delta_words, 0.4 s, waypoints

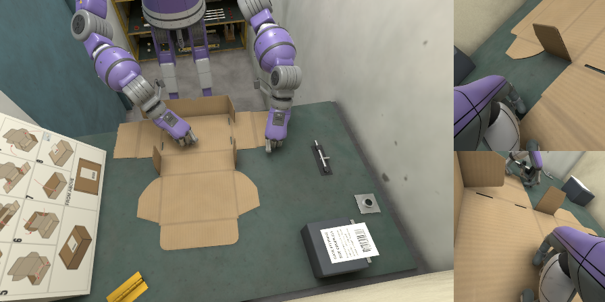R -170 696 478, -1 100 0, 86 1 -51, 24, tips 15 20 105, 17 73 106, 6 44 72, -10 41 64. L 125 694 468, 2 99 11, 18 -11 98, 28, tips 16 -17 106, 16 -77 107, 6 -43 74, -10 -41 66. Base. Camera 1557, -2 85 53, 100 3 0

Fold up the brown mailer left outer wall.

R left 3 down 14 away 11 tipaway 1 ccw 3 open 3t501499501i499502502m500500499r500500500 L down 3 away 24 tipaway 1 close 1t500499500i500500500m500500500r500500499 B500500500
